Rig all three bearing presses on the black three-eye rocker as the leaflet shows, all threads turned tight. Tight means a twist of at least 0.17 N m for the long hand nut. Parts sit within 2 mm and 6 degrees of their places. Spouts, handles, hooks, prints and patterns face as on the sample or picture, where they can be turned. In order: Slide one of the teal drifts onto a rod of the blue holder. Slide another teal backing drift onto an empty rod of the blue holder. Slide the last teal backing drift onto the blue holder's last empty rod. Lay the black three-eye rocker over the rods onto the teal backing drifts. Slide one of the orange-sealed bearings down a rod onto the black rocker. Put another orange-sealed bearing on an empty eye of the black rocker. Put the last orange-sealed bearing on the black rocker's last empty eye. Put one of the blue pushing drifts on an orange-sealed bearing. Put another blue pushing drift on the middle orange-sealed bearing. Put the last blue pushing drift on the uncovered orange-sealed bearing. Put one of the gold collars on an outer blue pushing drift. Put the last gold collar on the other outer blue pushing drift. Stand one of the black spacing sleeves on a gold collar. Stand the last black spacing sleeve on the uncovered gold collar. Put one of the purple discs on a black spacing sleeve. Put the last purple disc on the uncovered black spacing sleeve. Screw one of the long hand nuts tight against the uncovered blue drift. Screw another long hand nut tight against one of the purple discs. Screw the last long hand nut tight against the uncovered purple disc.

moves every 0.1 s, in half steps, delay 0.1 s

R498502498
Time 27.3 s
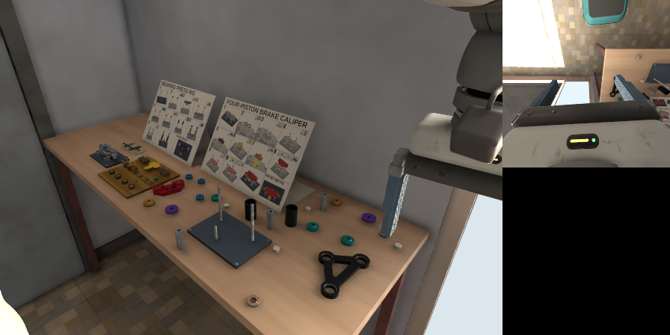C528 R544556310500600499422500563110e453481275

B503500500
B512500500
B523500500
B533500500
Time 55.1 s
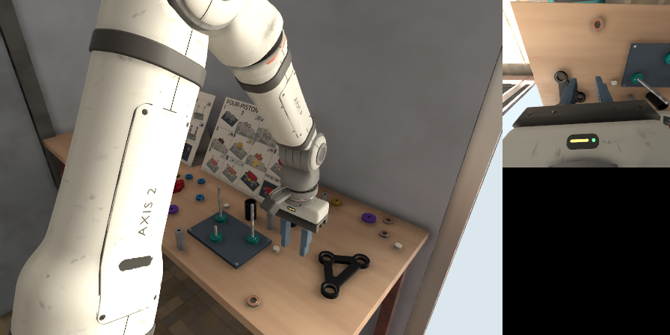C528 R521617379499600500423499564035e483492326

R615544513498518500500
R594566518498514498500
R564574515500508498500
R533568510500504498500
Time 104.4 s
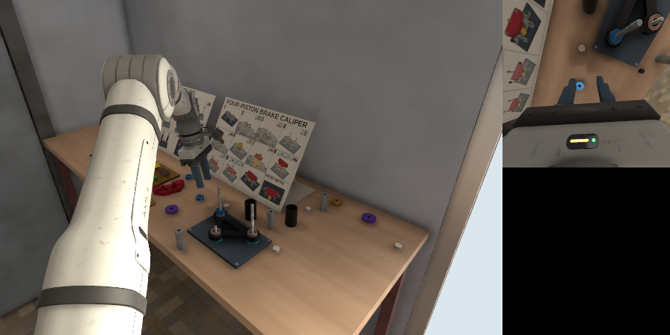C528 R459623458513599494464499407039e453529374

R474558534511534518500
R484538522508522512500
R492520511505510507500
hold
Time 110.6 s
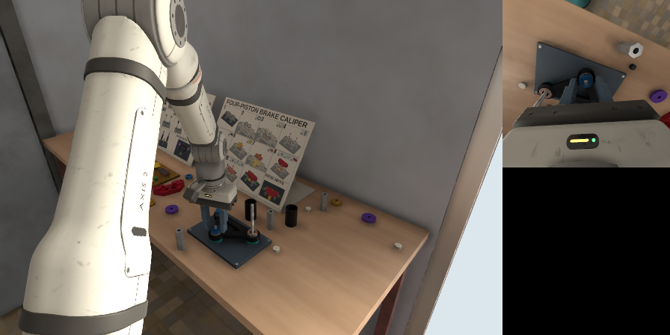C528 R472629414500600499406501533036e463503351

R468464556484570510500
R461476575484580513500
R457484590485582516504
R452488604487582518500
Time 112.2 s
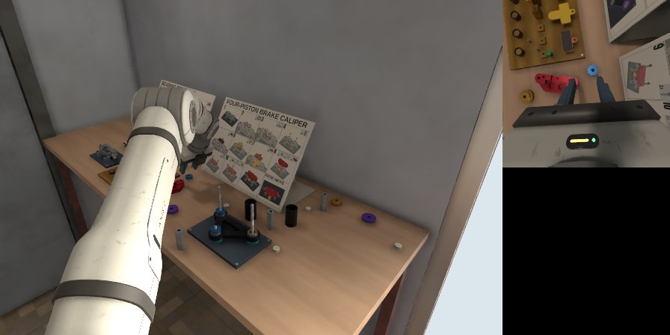C528 R441628492466584543579501562040e458544381

R495524528508522503500
R498512510504510501500
hold
R500500500502500498500
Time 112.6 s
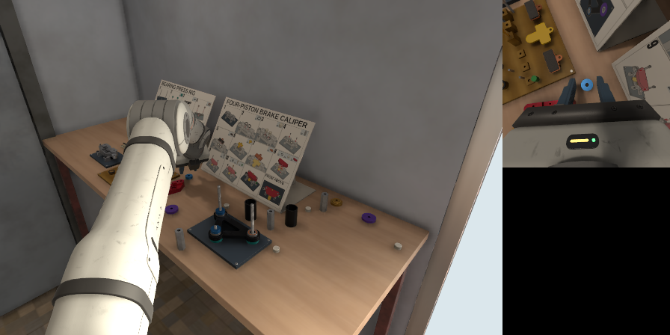C528 R439633500473580553589501545040e455549383

hold
hold
hold
R500512498
R500522500
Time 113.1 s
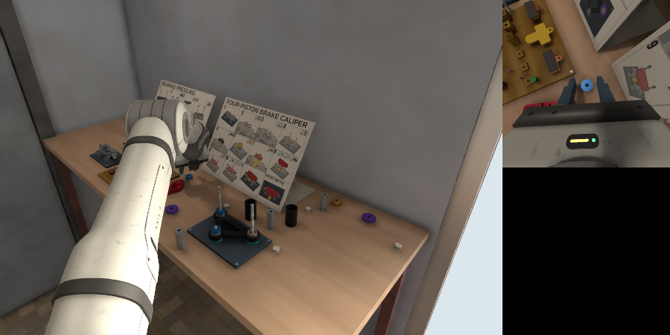C528 R439633500473580554589500545040e454548383

R500528500
R500520500500500500495
R500510500
hold
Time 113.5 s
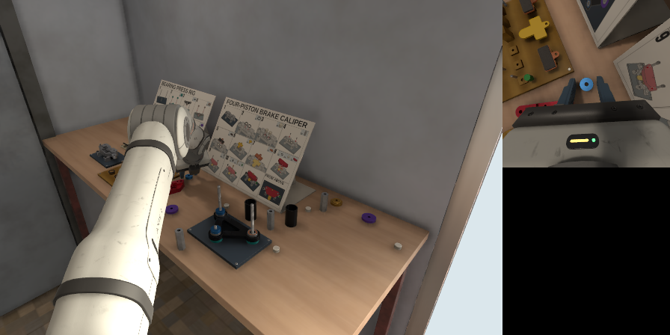C528 R439637500473580554589500545040e454551384

R500500500500500500495
hold
R500498498500500500495
hold
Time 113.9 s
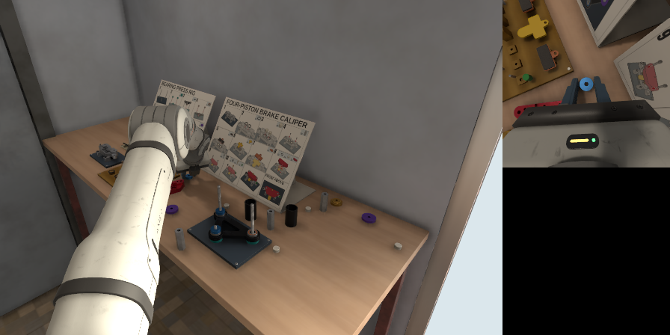C528 R439638500473580554589500545030e454551384

R500500500500500500495
hold
R500500500500500500495
R500496500
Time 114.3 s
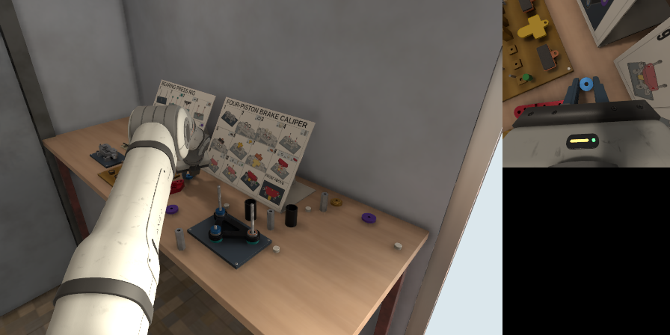C528 R439638500473580554589500545025e454551384

R500480498
R505460497
R522440489500498500500
R542432479500496500500
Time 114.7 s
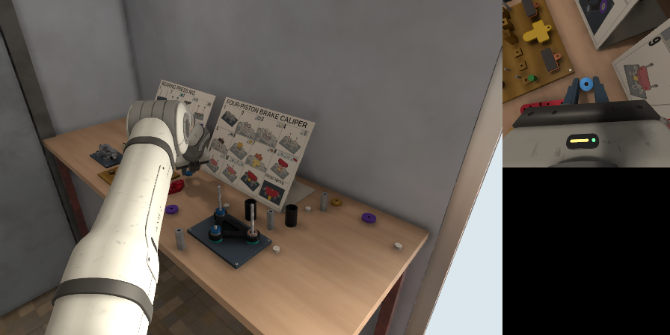C528 R439633499473580554589500545025e455549383

R565436460500494500500
R583448441500494500500
R586458425500492500500
R581464416498492500500
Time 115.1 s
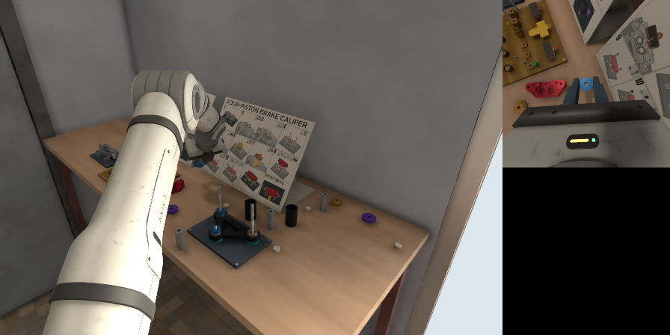C528 R453621490471580553588500548025e461535377

R574466409498494500500
R569466404498494500500
R566466399498494500500
R560468396498494500500
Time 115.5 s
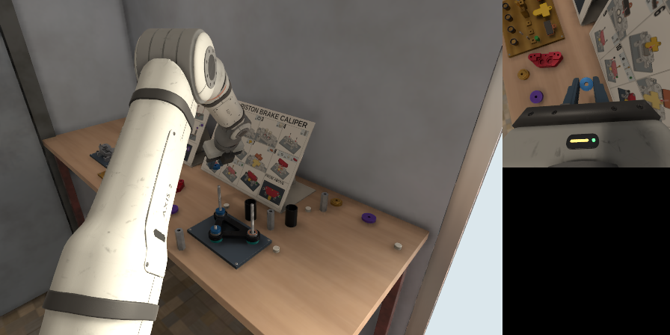C528 R468614472468580551585500552025e470519366

R556470396500494500500
R554472394500494500500
R553474391498494500500
R551476389
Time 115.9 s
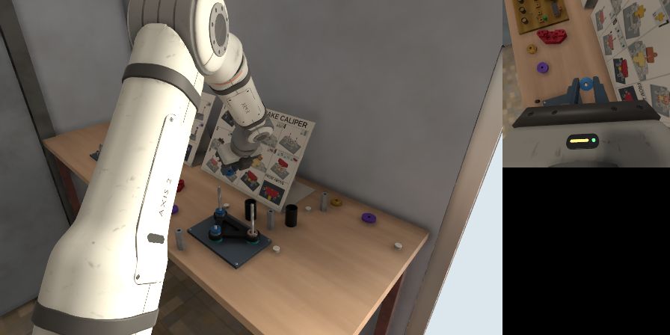C528 R480608450466579551583500556025e475506352

R547478388498496500500
R545482388500494500500
R543488392
R537496399498496500500
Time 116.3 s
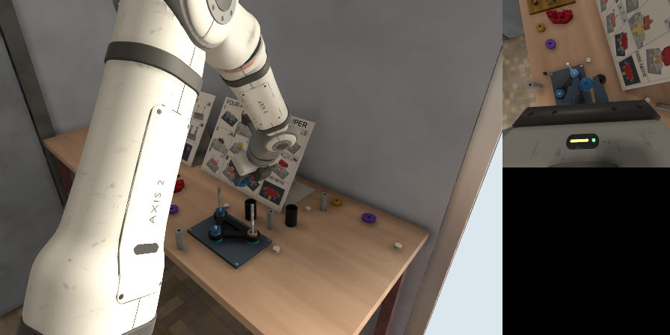C528 R488604430465579550582500558025e479497337

R527506423
R516514452
R508512479
hold
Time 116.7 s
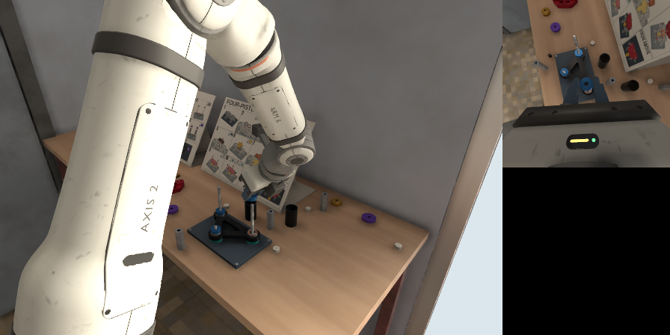C528 R494604414464580549581500559025e480493329

R500500500500498500500
hold
hold
hold
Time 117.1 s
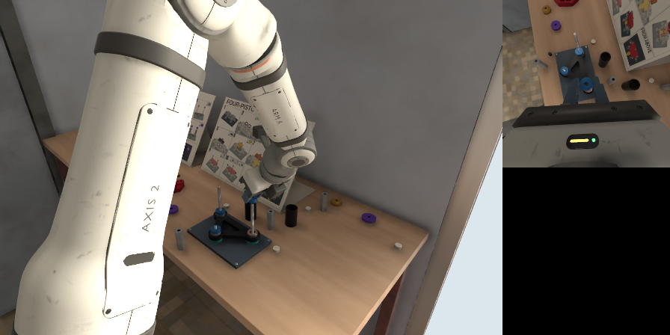C528 R495605413464580548580500560025e481493329

hold
R500510498
R500522498
R500536500
R500550500
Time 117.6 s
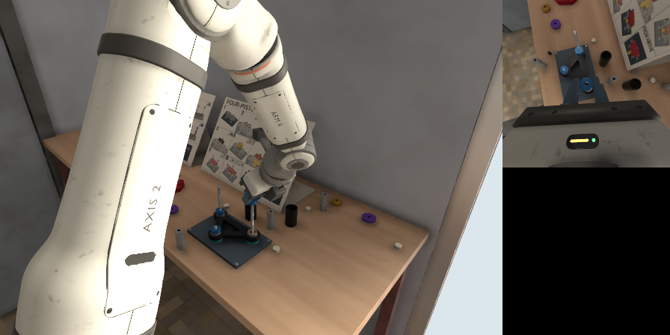C528 R495607413464580549580500560025e481494330

R500570500
R500582500
R500578500
R500562500
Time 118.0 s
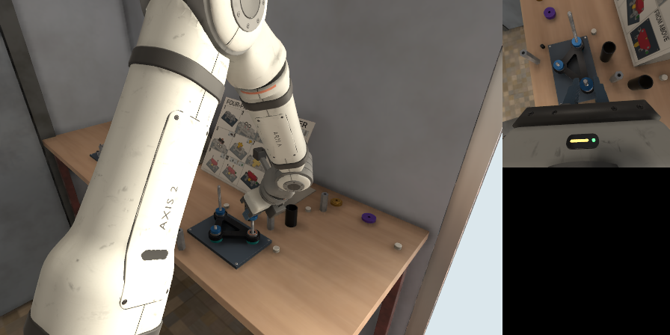C528 R495620414464579549580500560025e486499338

R498540500
R498522500
R500510500
hold
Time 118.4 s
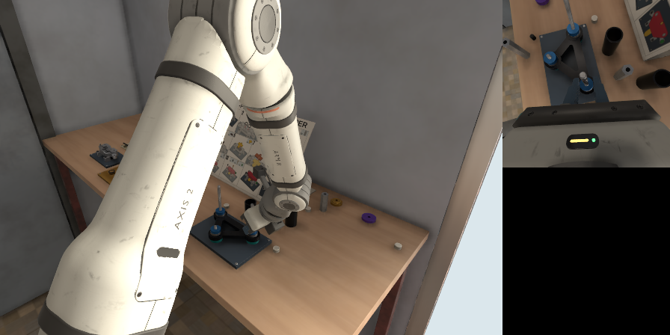C528 R494629414464579549580500560025e489504343

hold
R500502500500500500510
hold
hold
R500502500
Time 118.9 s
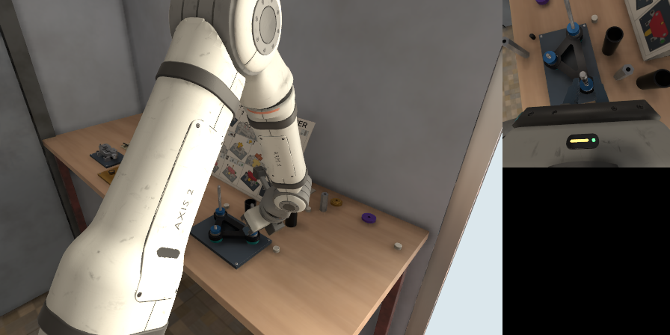C528 R495630414464579549580499560028e490504343

hold
hold
R500488500
R500468500
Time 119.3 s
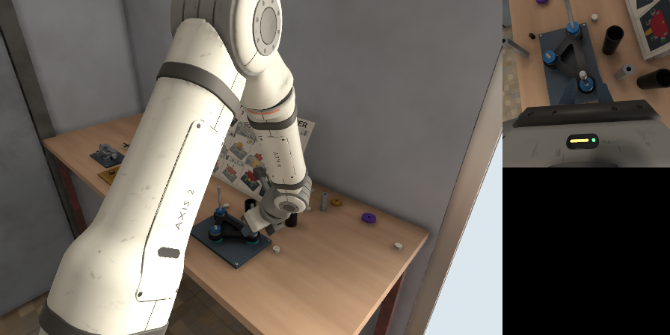C528 R495630414464579549580500560035e490504344

R500438498
R500406498
R504384499500502500500
R507374497
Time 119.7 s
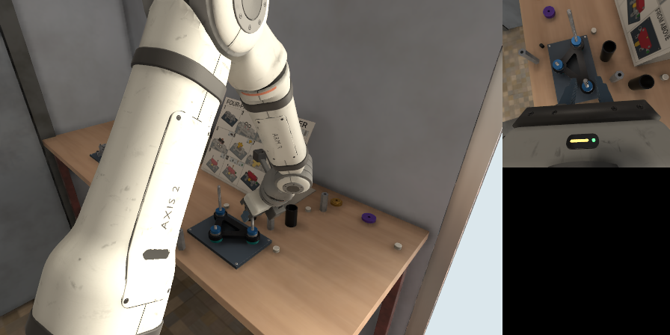C528 R495615413464579549580500560035e486498337

R513372496500504502500
R519372497500504502500
R535386498500508500500
R554406503500512500500
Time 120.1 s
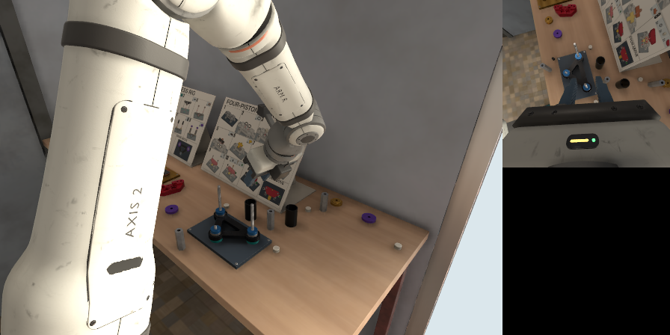C528 R498589412465579550582500558035e478489322

R576432517500516500515
R597458539500518500500
R608482557500518500500
R608496567500516500500
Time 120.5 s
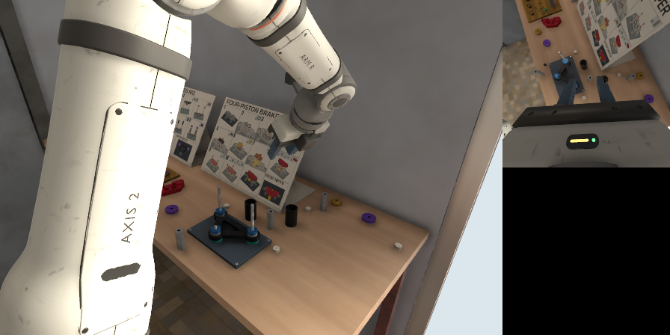C528 R514577417471580553588500548044e479489319

R605506574500516500500
R600512580500514500500
R596522583500512500500
R591532584502512498500
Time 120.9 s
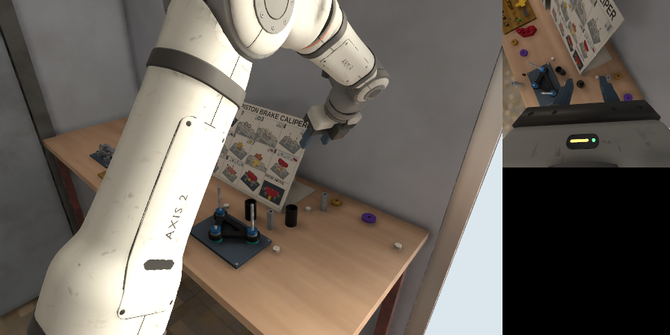C528 R536578432476580555592501539050e492498332

R585548583502512498500
R576566578502510498500
R564586567500508500500
R552604555500506500500
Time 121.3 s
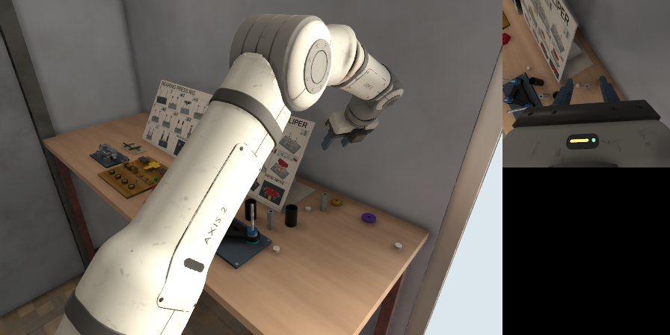C528 R553589449480580556595501532050e504515346

R538616541502504498500
R525624531502504498500
R517624521
R510622514
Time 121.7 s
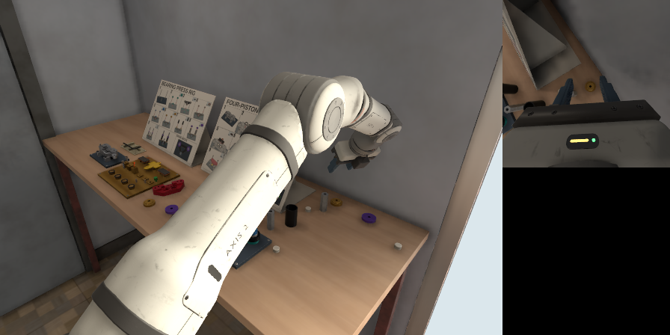C528 R560612457482580557596501529050e512533356

R505604505
R502576502
R500544500
hold
